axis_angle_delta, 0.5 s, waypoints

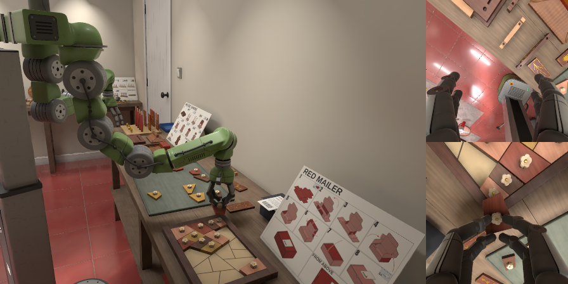R 468 -429 75, 1 1 -100, -58 81 0, 16, tips 18 -16 146, 18 16 146, -18 10 144, -18 -10 145. L 459 462 210, 0 0 -100, 34 -94 0, 126, tips 18 74 147, 18 -74 147, -18 -74 147, -18 74 147. Base. Camera -284 -1114 640, 68 67 -30, 71 -70 4

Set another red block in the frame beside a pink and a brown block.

right position: -6.3 -8.1 -1.0; rotation: -0.01 0.01 1.00 33.2; gripper: 0.2; thumb: 0.0 0.4 -0.1; index: 0.0 -0.7 -0.2; middle: 0.0 0.0 0.0; ring: 0.0 0.0 0.0
left position: 0.0 0.0 0.0
base: 0.0 0.0 0.0
